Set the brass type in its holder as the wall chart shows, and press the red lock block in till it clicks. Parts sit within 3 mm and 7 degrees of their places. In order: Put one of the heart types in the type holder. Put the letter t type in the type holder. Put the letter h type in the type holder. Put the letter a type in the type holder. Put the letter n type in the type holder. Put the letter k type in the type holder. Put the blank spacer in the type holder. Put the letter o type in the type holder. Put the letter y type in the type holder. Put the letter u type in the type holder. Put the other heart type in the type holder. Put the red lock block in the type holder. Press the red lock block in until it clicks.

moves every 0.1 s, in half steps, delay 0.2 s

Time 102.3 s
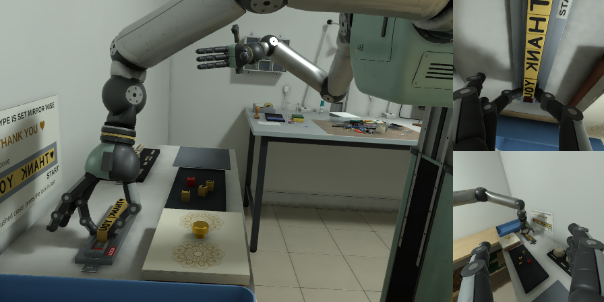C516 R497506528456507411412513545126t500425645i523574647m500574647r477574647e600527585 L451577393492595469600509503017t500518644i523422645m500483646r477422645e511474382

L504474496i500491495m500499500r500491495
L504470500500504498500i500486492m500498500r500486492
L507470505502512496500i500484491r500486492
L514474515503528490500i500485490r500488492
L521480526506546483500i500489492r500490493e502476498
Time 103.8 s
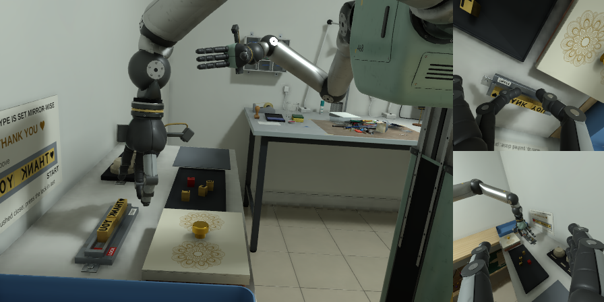C516 R497506528456507411412513545126t500425645i523574647m500574647r477574647e600527585 L465568415499600491529492405024t500522644i523398629m500480646r477398629e513458378

L530500539516576494500e501502494
L530498539516576496500e502492498
L530498541516576498500e500490504
L530500541518576500500e501490506
L530500541518576502500e500496502
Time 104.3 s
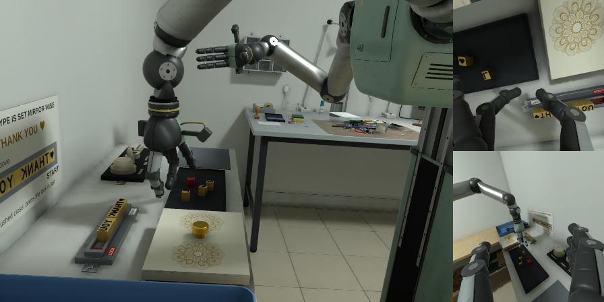C516 R497506528456507411412513545126t500425645i523574647m500574647r477574647e600527585 L473568428503600504459505409024t500522644i523398629m500480646r477398629e514457376

L530498541519574504500e499512494
L530498541519576506500
L530500539519576508500
L530500541521574510500
L533504543521574512500
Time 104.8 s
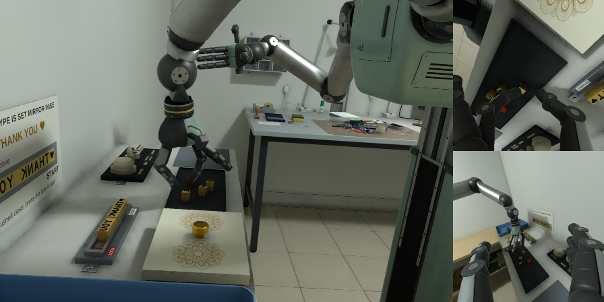C516 R497506528456507411412513545126t500425645i523574647m500574647r477574647e600527585 L481568440507598517409513461024t500522644i523398629m500480646r477398629e514457376

L530508539519570512500e496516502
L526508534517562512500e496520500
L519508524515546511500e498512500
L511508513509524505500
L507508505504510504500
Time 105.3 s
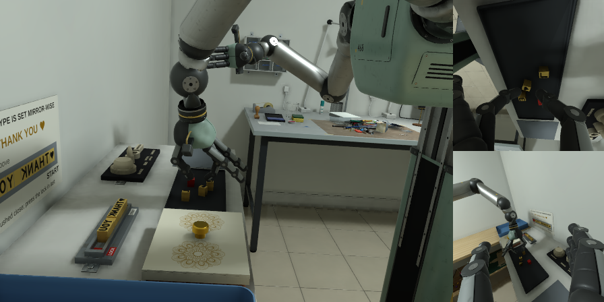C516 R497506528456507411412513545126t500425645i523574647m500574647r477574647e600528585 L488570451511595529403503526024t500522644i523398629m500480646r477398629e514459376

L504506500502504502500
hold
L502500498
hold
hold
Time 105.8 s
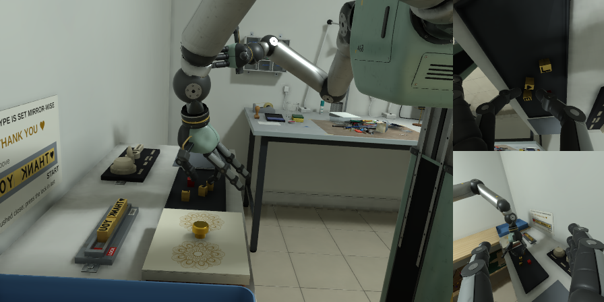C516 R497506528456507411412513545126t500425645i523574647m500574647r477574647e600528585 L489572452511595530406500534024t500522644i523398629m500480646r477398629e513460377

hold
L502500498
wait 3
L500504502
L501512506
L503518508
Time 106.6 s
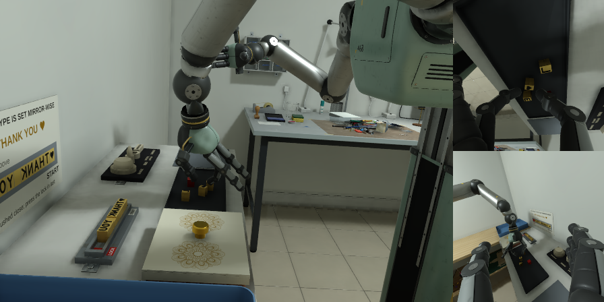C516 R497506528456507411412513545126t500425645i523574647m500574647r477574647e600528585 L489572452511595530406500534024t500522644i523398629m500480646r477398629e513460377

L505520508
L505518506
L504512504m500501500
L504506500t500496500m500504500
L502504500
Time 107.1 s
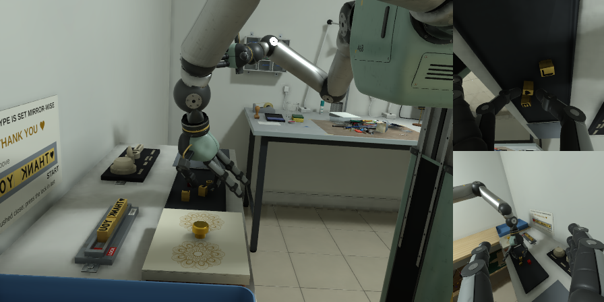C516 R497506528456507411412513545126t500425645i523574647m500574647r477574647e600528585 L489577455511595530406500534024t500522644i523398629m500480646r477398629e512464379

Lm500504501
Lt500496500m500504500
Lm500505500
Lt500500501m500502499
L502496498t500497499i500502502m500507497r500501501
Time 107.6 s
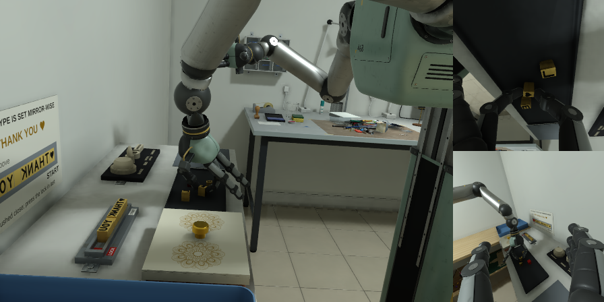C516 R497506528456507411412513545126t500425645i523574647m500574647r477574647e600528585 L489578455511595530406500534015t500518645i523398629m500484647r477398629e512465380

L502490498t500494497i500505504m500511495r500504504
L502482498t500492496i500506505m500512495r500508506
L502472498t500492497i500506505m500512496r500507506
L502464498i500506505r500506505
L499460492498492498500i500507505r500507505
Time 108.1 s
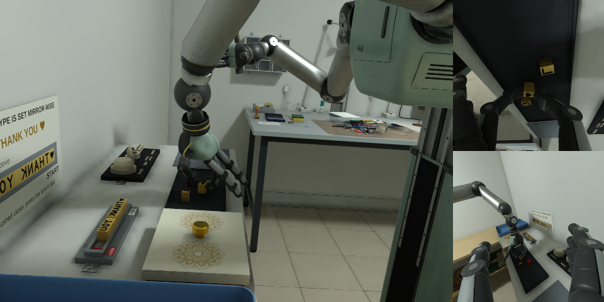C516 R497506528456507411412513545126t500425645i523574647m500574647r477574647e600528585 L489575455511595530406500534013t500517644i523403634m500486646r477404635e512463379

L494462484493482495500i500507504r500506504
L487468473487464491500i500507504
L480476462483446488500i500507504r500504503e503488494
L475488454480434486500i500507504r500505503e502496496
L471496453478428486500i500507504r500503502e498504502
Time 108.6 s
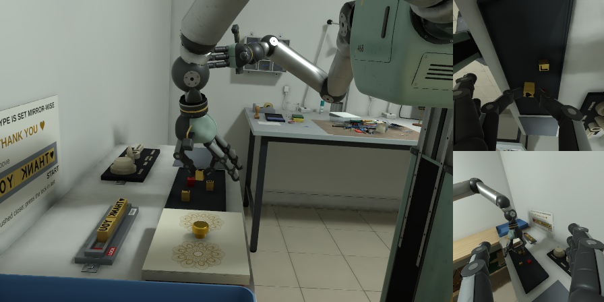C516 R497506528456507411412513545126t500425645i523574647m500574647r477574647e600528585 L486566449510596525401508507013t500517644i523413640m500486646r477411640e514457376

L471498451479426488500i500507503r500500499e498508502
L471498451479424490500r500501500e498508502
L473498451479424492500
L473498451479426494500r500505502
L473498451479426496500
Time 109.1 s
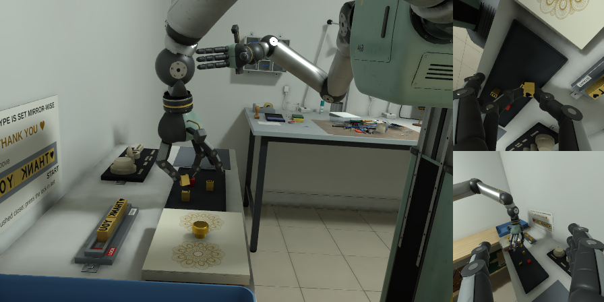C516 R497506528456507411412513545126t500425645i523574647m500574647r477574647e600528585 L478565436508599512422514439013t500517644i523422645m500486646r477415642e514459375

L473498451480424498500r500505502
L473498451480426500500r500504502
L473500451480426502500e495508513
L473498451482424504500e495510513
L471498451483424506500e495512513
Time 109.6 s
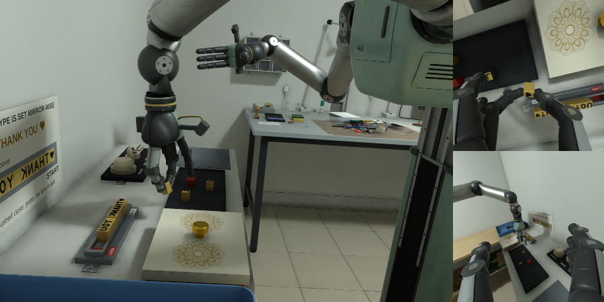C516 R497506528456507411412513545126t500425645i523574647m500574647r477574647e600527585 L470566422506600499483500402013t500517644i523423645m500486646r477422645e513462376

L473498451481424510500
L473498451481424510500e496502517
L473498451483426512500e494500523
L471498451484426516500e495508515
L473500451484426518500e495510515
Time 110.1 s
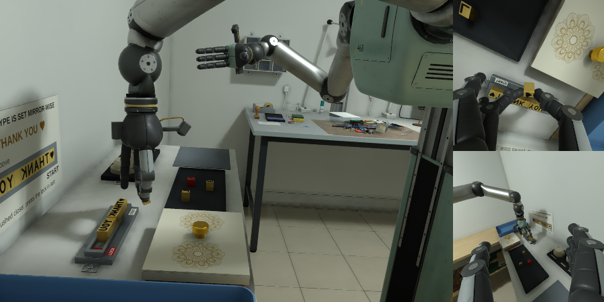C516 R497506528456507411412513545126t500425645i523574647m500574647r477574647e600528585 L462565408504599486553486416013t500517644i523423645m500486646r477423645e512463379

L473500449484426518500e494502525
L473502451484426520500
L473504454484428522500
L477506456486436522500
L480508462490448519500
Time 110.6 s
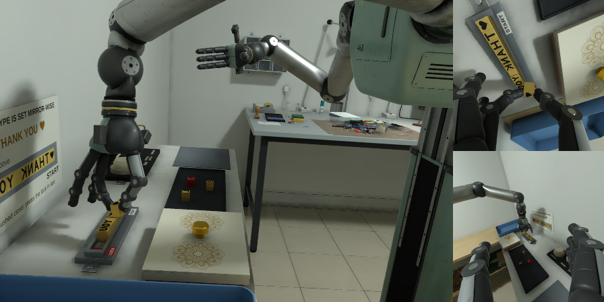C516 R497506528456507411412513545126t500425645i523574647m500574647r477574647e600528585 L454566395502596473596490474013t500517644i523423645m500486646r477423645e511467383

L487508475493466513500
L497508488495484507500
L500504496498494504500
L502502498500498502500
hold
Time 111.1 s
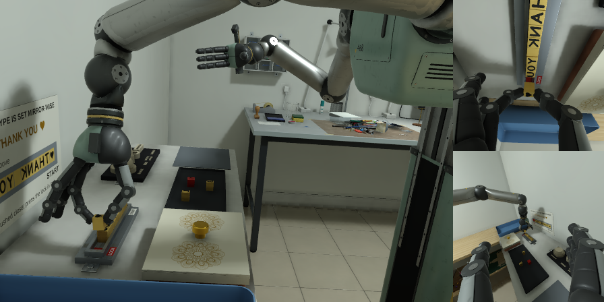C516 R497506528456507411412513545126t500425645i523574647m500574647r477574647e600527585 L450569389501595468600500503013t500517644i523422645m500486646r477423645e511471385

L504502498
hold
hold
hold
L506504499498502502500
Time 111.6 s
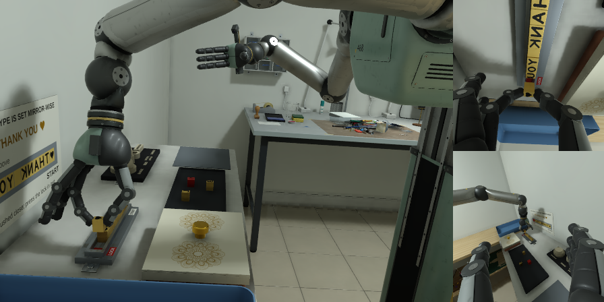C516 R497506528456507411412513545126t500425645i523574647m500574647r477574647e600527585 L450569389501595468600500503013t500517644i523423645m500486646r477423645e511472385

L508510501499504506500
L508514501499504506500
L506516499
L502518500
L500514500
L502512500
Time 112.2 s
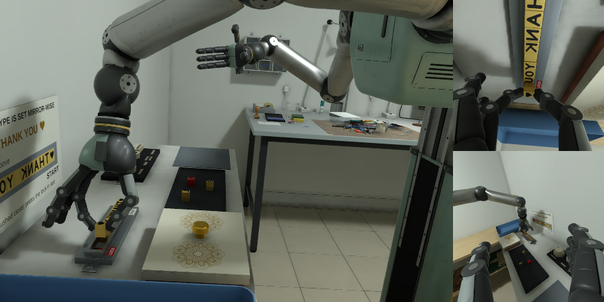C516 R497506528456507411412513545126t500425645i523574647m500574647r477574647e600527585 L451573389497594466600503500013t500517644i523423645m500486646r477423645e511473383

L504512498
L504508498
L502504500
L502502502
L502502504
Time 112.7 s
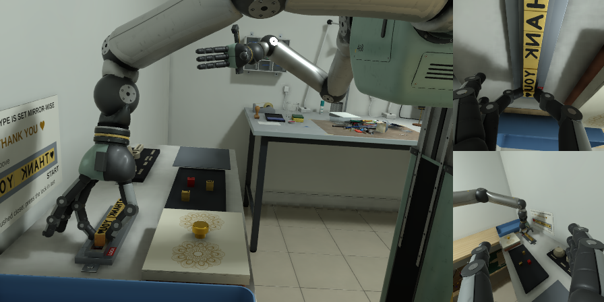C516 R497506528456507411412513545126t500425645i523574647m500574647r477574647e600527585 L451576389497594466600503501013t500517644i523423645m500486646r477423645e511475384

hold
hold
Lt500494498m500509497
L504502502t500498499m500503499
Lt500501500m500499500
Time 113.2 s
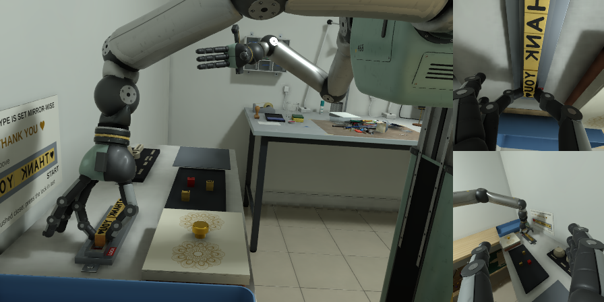C516 R497506528456507411412513545126t500425645i523574647m500574647r477574647e600527585 L451576390497594466600503501013t500517644i523423645m500486646r477423645e511475385

hold
Lt500501500m500499500
Lt500501500m500499500
Lt500502500i500497499m500496501r500497499
Lt500502500
Lm500495501
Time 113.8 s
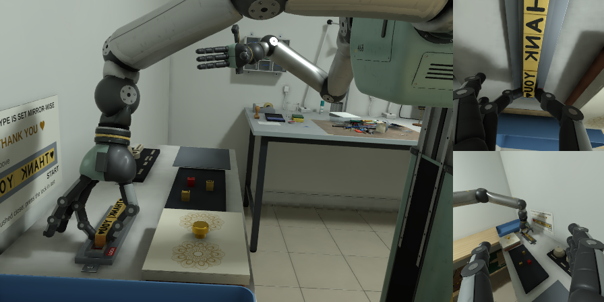C516 R497506528456507411412513545126t500425645i523574647m500574647r477574647e600527585 L451577390497594466600503501018t500520645i523421644m500485646r477421645e511475385

L502496500m500494501
L502490500m500494501
L502480498i500494497r500495497
Re496500500 L504472498500502500500t500501500i500487493m500499500r500488493e500478498
L507470505502510498500i500486492m500501500r500484490
L510472515503520494500i500487491r500487491
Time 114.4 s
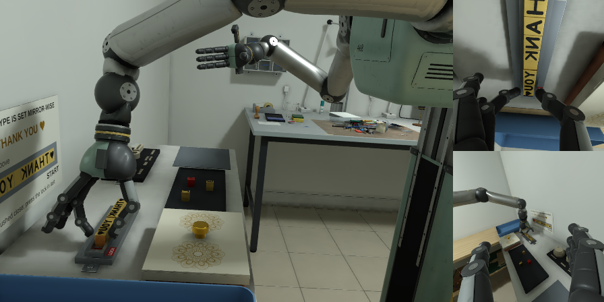C516 R497506528456507411412513545126t500425645i523574647m500574647r477574647e600528585 L451574390497594466600503500025t500521645i523417642m500479647r477417643e511472384

L517476532509538485500i500490492r500490492
L523482548512556481500i500493494r500493494
L528492559514568478500i500495496
L531496565516574478500e501480506
L531498565518576480500e501480506
